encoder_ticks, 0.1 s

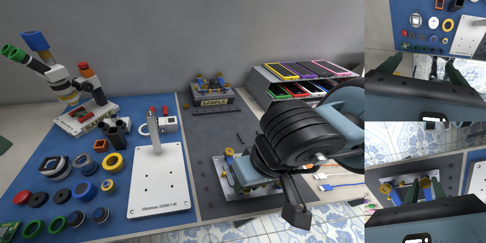R joints 132 46 -94 140 -84 87 83, 343 -164 59, 1 0 -100, -17 99 0, 34. L joints 159 67 -83 126 127 -112 68, 335 300 264, 1 1 -100, 0 -100 -1, 110. Torso joints 318. Base. Camera 223 -2 413, 71 -2 -71, -3 -100 0
3554,2575,974,3636,1090,3033,2994,34,3856,2807,1103,3481,3487,770,2816,110,318,0,0,2048

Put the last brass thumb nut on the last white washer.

3566,2574,988,3631,1113,3042,2990,41,3856,2807,1103,3481,3487,770,2816,110,318,0,0,2048
